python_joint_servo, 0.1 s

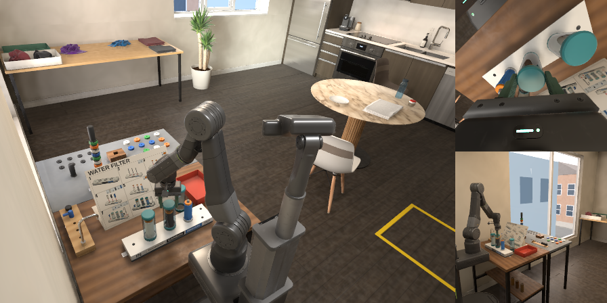R joints -29 24 113 0 43 -125, 387 108 190, 0 0 -100, 44 90 0, 57. Torso joints 479. Base. Camera -510 480 1141, 66 -50 -56, -55 -83 8
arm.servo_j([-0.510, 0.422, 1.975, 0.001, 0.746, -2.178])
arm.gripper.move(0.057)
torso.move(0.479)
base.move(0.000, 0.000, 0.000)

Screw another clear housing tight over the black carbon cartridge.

arm.servo_j([-0.512, 0.424, 1.976, -0.010, 0.745, -1.652])
arm.gripper.move(0.045)
